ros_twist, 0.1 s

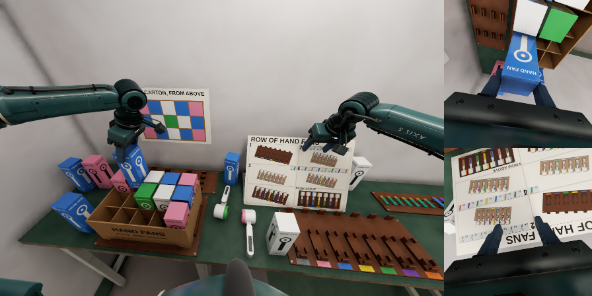R 591 -300 252, 41 0 -91, 0 100 0, 64. L 475 355 276, 0 41 -91, -100 0 0, 55. Base. Head 5 36. Camera 116 8 579, 81 7 -59, 9 -100 0

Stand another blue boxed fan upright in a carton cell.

right_twist: {linear: {x: 0.000, y: 0.000, z: 0.000}, angular: {x: 0.00, y: 0.00, z: 0.00}}
right_gripper: {position: 0.064}
left_twist: {linear: {x: 0.002, y: -0.001, z: -0.071}, angular: {x: 0.00, y: 0.00, z: 0.00}}
left_gripper: {position: 0.052}
cmd_vel: {linear: {x: 0.000, y: 0.000}, angular: {z: 0.00}}
head: {pan: 0.00, tilt: 0.00}
